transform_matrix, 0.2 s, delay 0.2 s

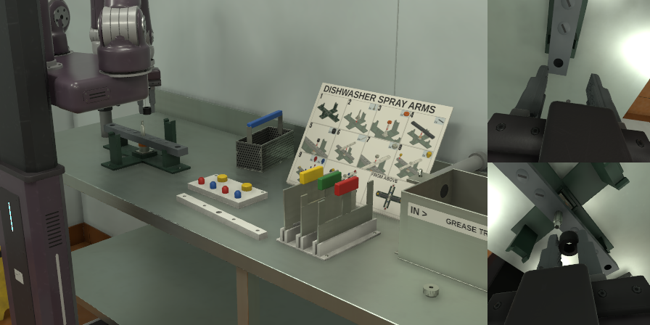R 313 93 942, 1 0 -100, 87 -50 1, 25. L 288 272 932, 0 0 -100, -100 0 0, 53. Base. Camera -940 -1703 1494, 64 70 -32, 73 -68 -2
right matrix: 0.500 0.866 0.010 0.313 0.866 -0.501 0.002 0.093 0.007 0.007 -1.000 0.942; gripper: 0.025
left matrix: 0.003 -1.000 0.002 0.288 -1.000 -0.003 0.004 0.272 -0.004 -0.002 -1.000 0.932; gripper: 0.053
base: 0.000 0.000 0.000

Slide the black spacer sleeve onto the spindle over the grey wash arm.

right matrix: 0.504 0.864 0.002 0.301 0.864 -0.504 0.009 0.113 0.009 -0.002 -1.000 0.948; gripper: 0.015
left matrix: 0.003 -1.000 0.003 0.288 -1.000 -0.003 0.007 0.271 -0.007 -0.003 -1.000 0.932
